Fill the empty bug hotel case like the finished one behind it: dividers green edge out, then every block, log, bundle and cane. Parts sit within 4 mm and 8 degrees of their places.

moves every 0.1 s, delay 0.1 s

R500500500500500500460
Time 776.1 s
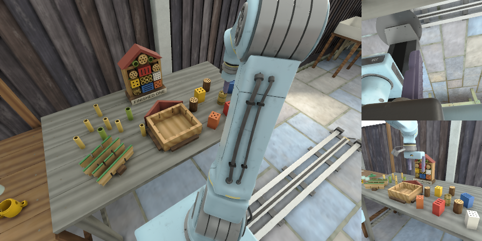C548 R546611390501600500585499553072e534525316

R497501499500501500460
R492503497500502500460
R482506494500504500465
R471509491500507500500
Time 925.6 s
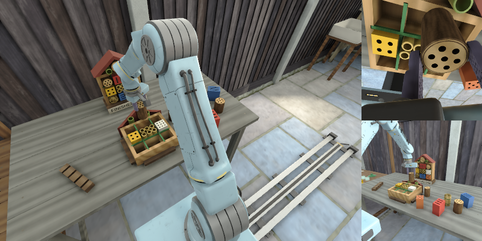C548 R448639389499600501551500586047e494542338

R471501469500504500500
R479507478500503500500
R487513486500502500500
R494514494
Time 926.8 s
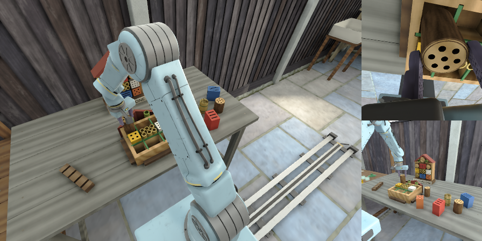C548 R436646376499600501557499582047e484543333

R500512500
R500517500
R500522500
R500525500
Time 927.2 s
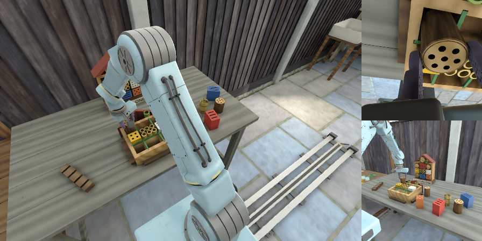C548 R436654376499600501556499583047e481546336

R499524500
R500518500499501500500
R500511500499501500510
R500505501500500500505
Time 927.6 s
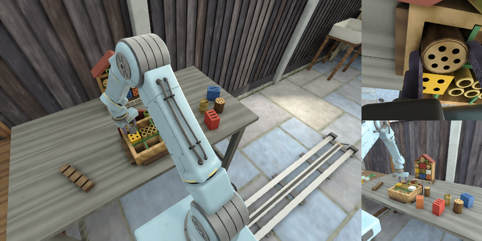C548 R436661376499600500557500582047e479550339

hold
hold
hold
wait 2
R500494499
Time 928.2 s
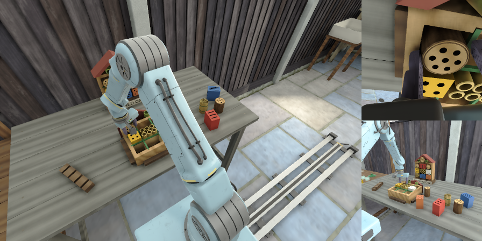C548 R435662376499600500557500582052e479551340

R500488499500500500512
R502482500
R506479504500502500500
R517485511500504500500
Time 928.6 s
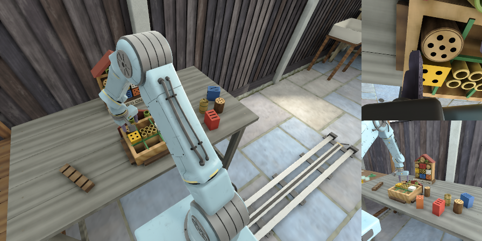C548 R437655376499600500558500581064e482547337

R528493519500507500500
R539498527500510500500
R547499532500511500500
R552499535500512500500
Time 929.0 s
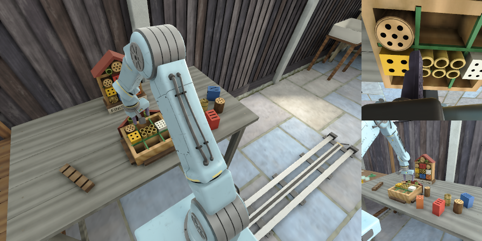C548 R450653386499600501567500574064e488546339

R552499535500513500500
R549499533500512500500
R544500530500510500500
R537502525500508499500
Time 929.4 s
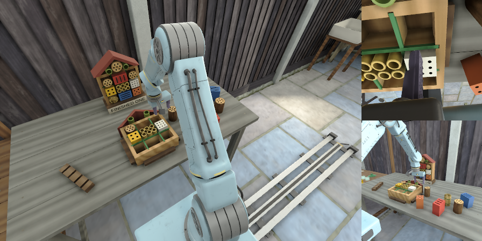C548 R472653401499600501579500561064e499546345

R529505519500506499500
R518506512
R509506507500501500500
R504504503
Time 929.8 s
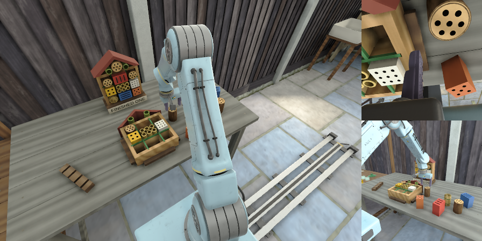C548 R483655408500600500584500555064e505549350

hold
hold
hold
R498504503
R497508507
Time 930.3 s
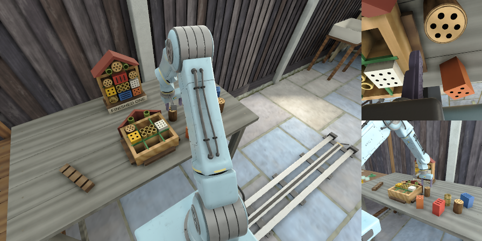C548 R484655408500600500584500555064e505550351

R496515509
R497519508
R500516505
R502510503
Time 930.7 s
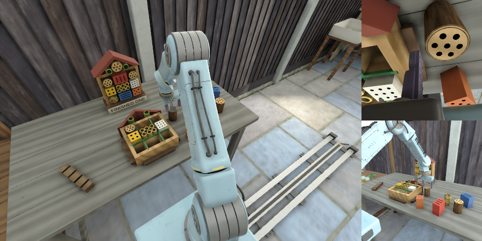C548 R482661412500600500584500555064e504555355

hold
R500502501
R500500500501500500472
hold
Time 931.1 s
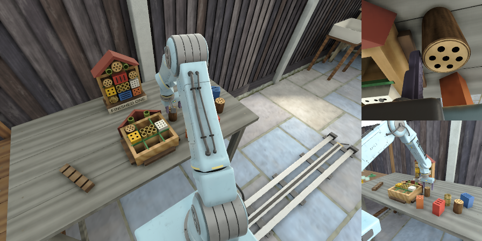C548 R483664413500600500584500555064e504556357

hold
hold
hold
hold
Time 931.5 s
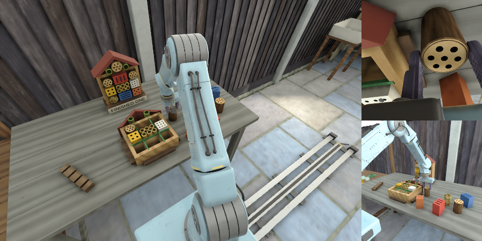C548 R483664413500600501584499555047e503556356

hold
hold
R500496500
R500489500
R500478500
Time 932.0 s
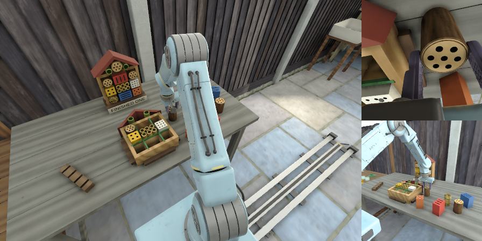C548 R483663412500600501584499555046e504556356

R500468500
R499462499
R498459498
R492466493499498500500
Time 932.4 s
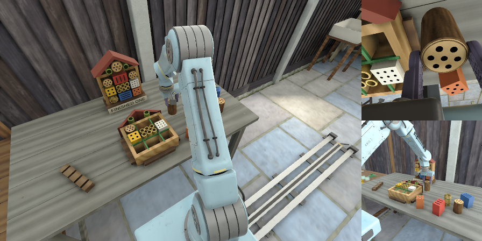C548 R483646412500600501584499555046e505547349

R485476487499495501500
R476487479500492500500
R471494472500491500500
R469498471500491500500
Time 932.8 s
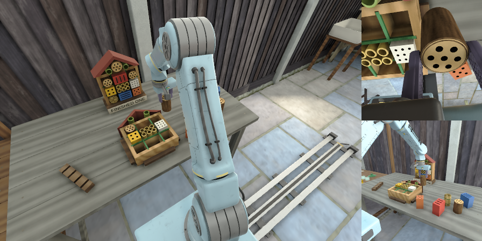C548 R475639405500600501579500562046e504543344

R473501475500492500500
R480507483500494500500
R489513490499496500500
R495513495
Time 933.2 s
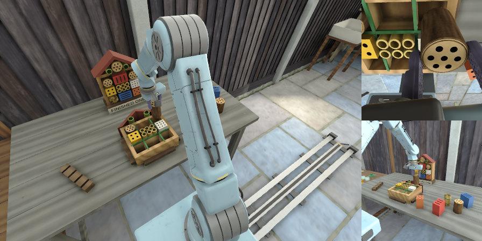C548 R464641396500600501571500570046e499541339

R498509498
R499505499
R500502500
hold
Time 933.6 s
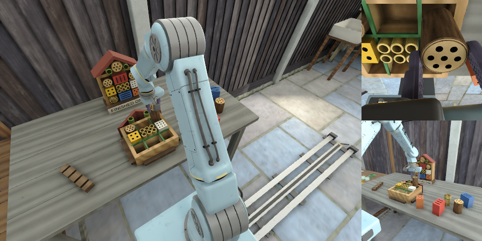C548 R463645394499600500571500571046e498542340

hold
R501503501501500500500
R501506501
R500509500501500501500
R500512500
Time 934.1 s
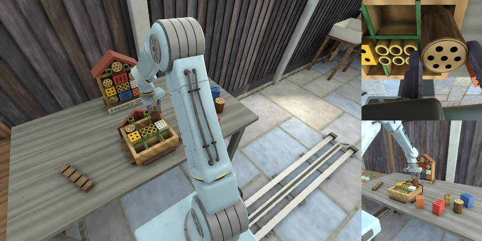C548 R464646395499600501571500571046e498543341

R501517500500500500500
R501522501
R500525500
R500524500
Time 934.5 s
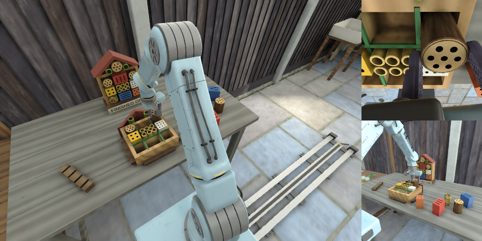C548 R464653395499600501571500571046e496546344

R500517500
R500511500500500500510
R500505500500500500505
R500502500
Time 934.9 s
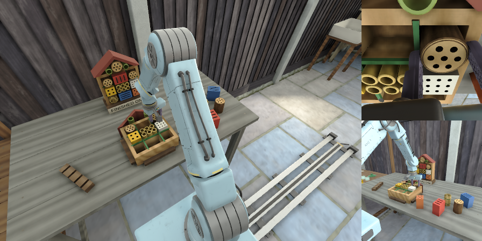C548 R464661395499600501571500571048e495550348

hold
hold
hold
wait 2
R500494500
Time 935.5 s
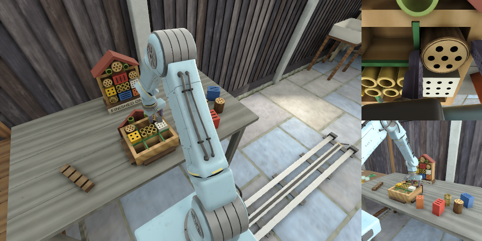C548 R464662395499600501571500571052e494550348

R500488500500500500512
R502482500
R507480502
R518485508500502500500
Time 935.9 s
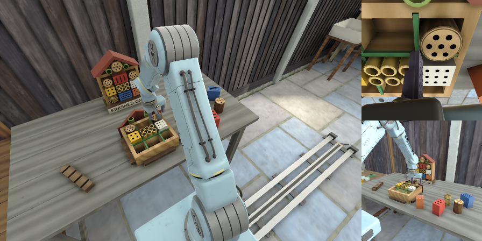C548 R464656395499600501571500571064e496548346

R529493514500503500500
R541498520499504500500
R551499523500505500500e530502511
R556500525500506499500e532504512
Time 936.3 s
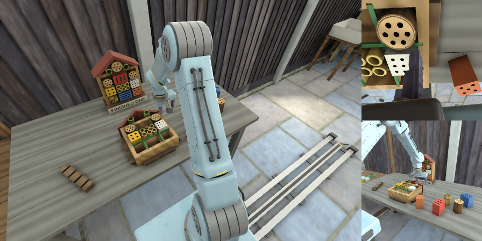C548 R479653402499600501574500567064e503546347

R556499526500506499500e530506511
R556499526500505500500e529507511
R557499526500505500500
R553500525500505500500
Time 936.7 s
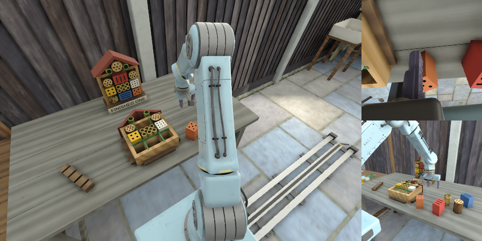C548 R507652415500600501580500560064e520549353

R548501522500505500500
R540502518500504500500
R530505514500503499500
R518506509
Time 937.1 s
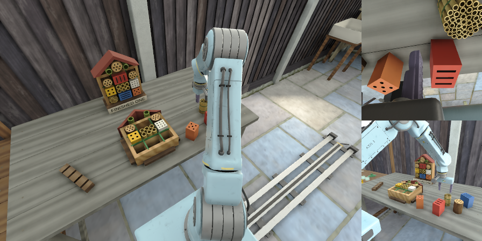C548 R525654423500600500584500555064e529554357

R510506505
R505504502
hold
hold
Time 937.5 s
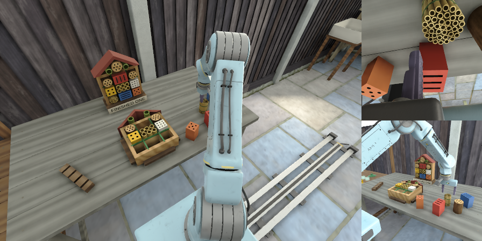C548 R528655424500600500584499554064e530556358

hold
R497503503
R496508507
R496515509500500501500
R497520508
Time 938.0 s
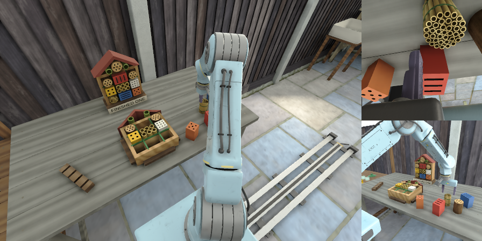C548 R527657426500600500584499555064e530557360

R499517505
R500511502
R501505501
hold
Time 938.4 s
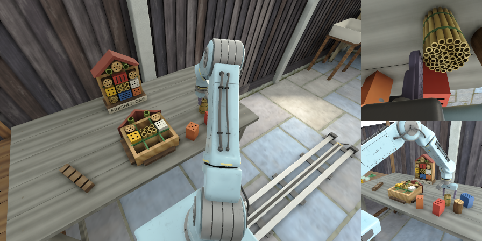C548 R526664428500600500584500555064e530562364

hold
R500499499500500500472
R500500500
hold
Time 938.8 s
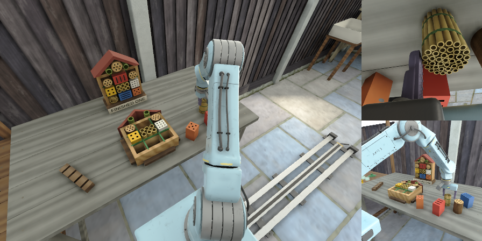C548 R526664428500600500584500554062e530563364

hold
hold
hold
hold
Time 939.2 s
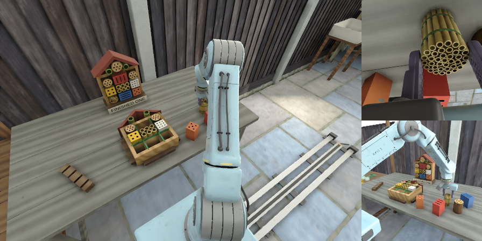C548 R526664428500600500584500554047e530563364

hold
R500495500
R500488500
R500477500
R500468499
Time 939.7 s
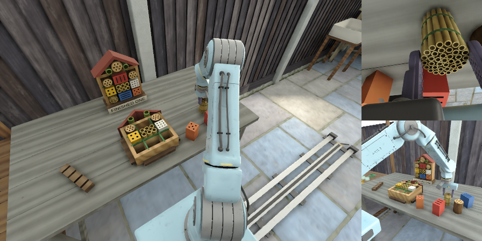C548 R526662428500600501584500554047e530561363

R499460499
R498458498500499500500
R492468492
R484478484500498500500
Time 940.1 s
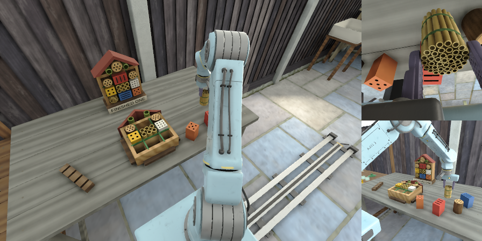C548 R526644428500600501583500555047e528551355

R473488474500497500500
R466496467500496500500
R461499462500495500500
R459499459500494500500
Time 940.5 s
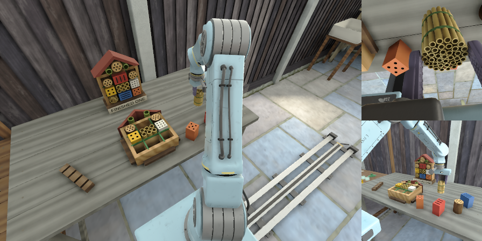C548 R515639417500600501581500558047e524544348

R458499458499494500500
R458500458499495500500
R458500458500495500500
R458499458500495500500
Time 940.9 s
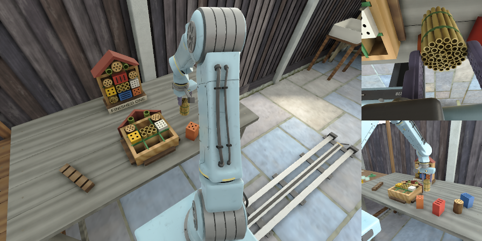C548 R497639399499600501576500565047e516537338

R458499459500495500500
R458499459499494500500
R458499458499494500500
R458499459500495500500
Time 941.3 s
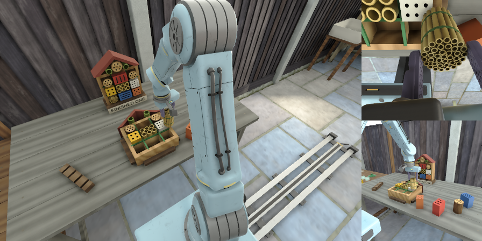C548 R476639378499600500569500572047e506531326

R458499459500495500500
R460499460500495500500
R465500465500495500500
R472502472500496500500
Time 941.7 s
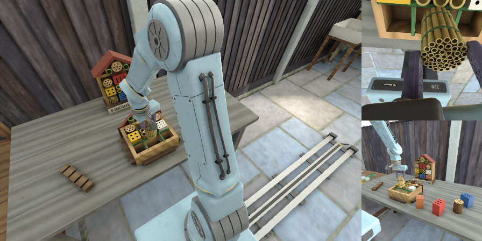C548 R460639362499600501565500576047e500529320

R480508481
R487513488499498500500
R494514494
R498511498
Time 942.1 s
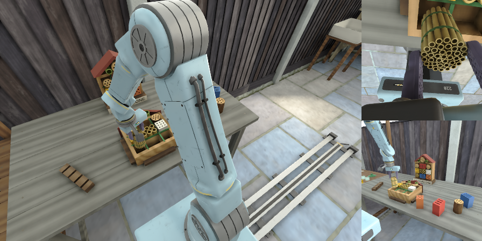C548 R451642353500600500561500579047e495530319

R500505500
hold
hold
R501501500
R501502501
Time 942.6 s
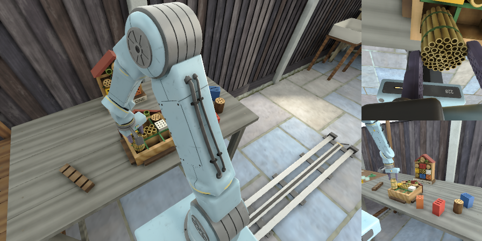C548 R450645352500600500561500579047e493531320

R501506501
R500511500
R500518500
R500522500
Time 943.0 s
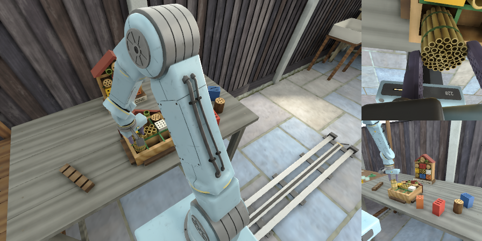C548 R450647352500600500561500579047e492533321

R500525500
R500524500
R500517500
R500511500500501500510
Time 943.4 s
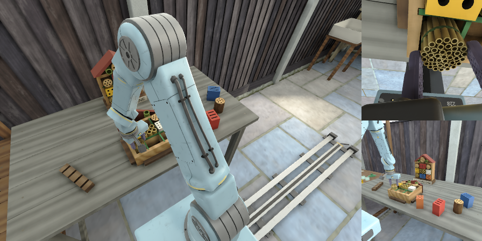C548 R450658352499600500561500580047e487538327

R500505500500501500505
R500502500
hold
R500500500
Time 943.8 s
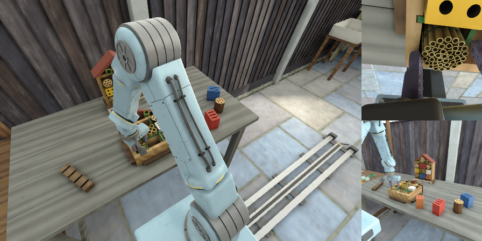C548 R450661352500600500561500579052e485539328

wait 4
R499495500
R500488499500500500513
R502482500
R506480503500501500500
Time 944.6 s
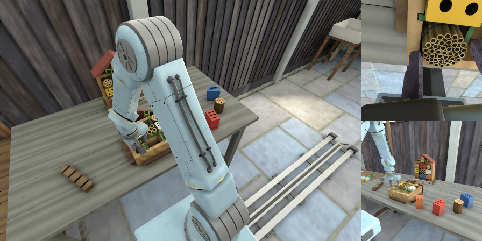C548 R450658352499600500561500579053e486538327

R516486509500503500500
R528493515500505500500
R539498521500507500500
R548500526500509500500
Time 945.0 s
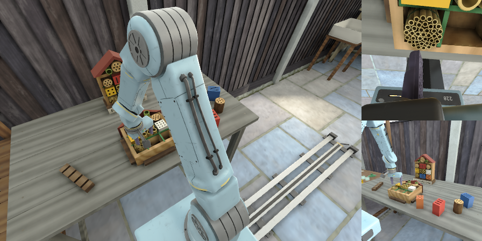C548 R457652356500600500565500576065e493534325

R552500528500509500500
R553500529500509500500e531500513
R553500529500510500500e531501513
R554501530500510500500e529502512
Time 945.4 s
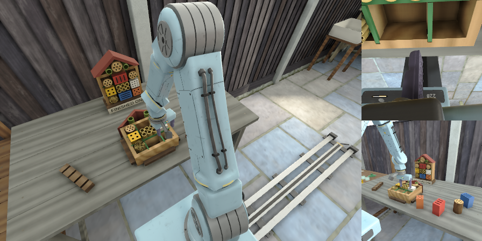C548 R480652368499600500575500567065e506533330

R554500530500510499500e528504511
R555500529500510499500e528505511
R554500529501510500500
R553500529501510500500
